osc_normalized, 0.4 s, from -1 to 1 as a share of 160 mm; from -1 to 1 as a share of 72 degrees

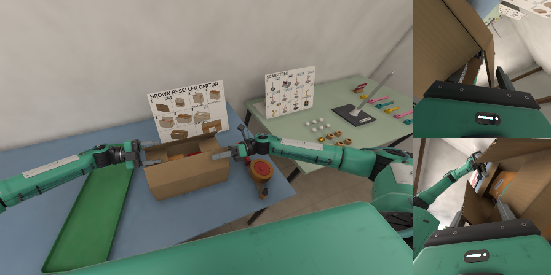R 473 -118 174, -1 99 -13, 64 -10 -76, 69. L 541 113 174, 0 -99 -13, 64 -10 77, 69. Base. Head -11 49. Camera 130 -15 697, 65 -13 -75, -20 -98 0

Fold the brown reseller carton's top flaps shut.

[-0.081, -0.264, 0.143, 0.005, -0.086, 0.011, -0.48, 0.081, 0.259, 0.139, 0.000, 0.089, 0.013, -0.48, 0.000, 0.000, 0.000, 0.000, 0.000]
